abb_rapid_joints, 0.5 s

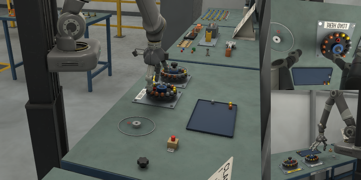R joints -8 20 -15 137 13 28 -99, 424 -22 130, 2 5 -100, 36 93 5, 75, tips 0 -59 176, 30 125 157, 0 39 169, -30 125 157. Torso joints 873. Base. Camera 316 -1314 666, 1 91 -41, 100 -2 0
MoveAbsJ [-8.1,20.0,-14.7,137.0,12.6,27.7,-99.3], vmax, fine, tool0;
g_MoveTo 75.2;
Set_thumb [0.0,-59.2,175.8];
Set_index [30.3,124.6,157.0];
Set_middle [0.0,39.3,169.0];
Set_ring [-30.3,124.6,156.8];
Set_torso [873.1];
Set_base [0.0,0.0,0.0];

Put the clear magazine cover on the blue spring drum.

MoveAbsJ [2.8,22.1,-13.0,139.4,15.5,23.3,-108.1], vmax, fine, tool0;
g_MoveTo 50.2;
Set_thumb [0.0,-38.3,160.2];
Set_index [30.3,124.0,157.8];
Set_middle [0.0,34.3,160.0];
Set_ring [-30.3,124.4,157.1];
